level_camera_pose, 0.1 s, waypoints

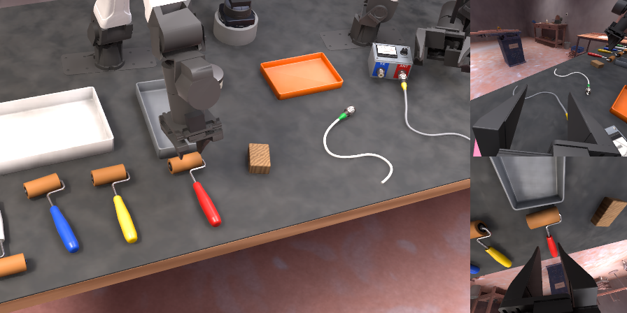R 13 973 927, 22 94 -27, 91 -11 39, 33. L 522 931 1201, -31 20 -93, -92 19 35, 75. Camera 1049, 7 73 68, 100 -10 0
R503743482522594473591489539033 L630733550469520407408519535075

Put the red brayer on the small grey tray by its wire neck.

R504747481523594473591489539033
